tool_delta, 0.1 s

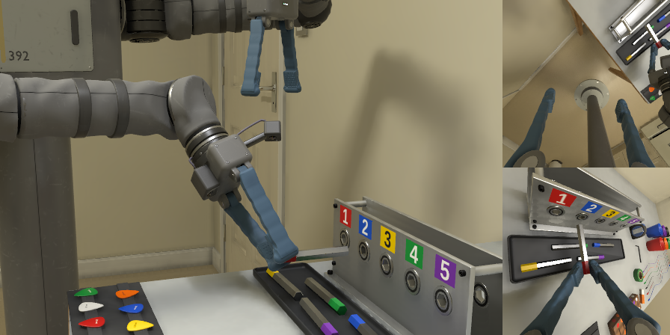R 37 242 699, 54 72 -45, 24 -63 -73, 11. L 37 43 1002, 0 100 0, -56 0 -83, 124. Camera 313, 0 18 98, 100 0 0

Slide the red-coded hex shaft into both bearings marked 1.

R512473481499500499489 L500500500
